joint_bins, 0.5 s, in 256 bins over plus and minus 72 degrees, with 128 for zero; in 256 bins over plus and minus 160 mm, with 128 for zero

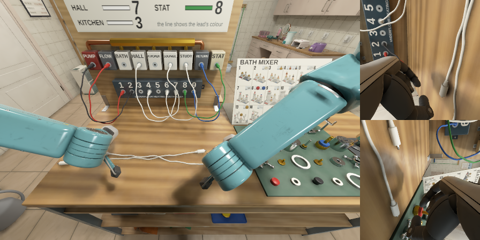R joints 130 16 -126 137 68 -106 102, 423 -213 52, 2 -71 -71, 100 0 3, 12, tips 17 28 107, 17 66 108, 6 44 74. L joints 131 43 -131 139 45 -96 72, 469 293 52, 10 69 -71, -98 18 3, 12, tips 18 -28 106, 18 -66 108, 6 -44 74. Torso joints 201. Base. Head 0 41. Camera 199 0 411, 75 0 -66, 0 -100 0

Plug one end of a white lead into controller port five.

126 122 123 123 132 130 135 32 128 128 128 128 128 128 128 128 128 123 124 127 124 128 125 134 33 128 128 128 128 128 128 128 128 128 131 128 128 128 128 128
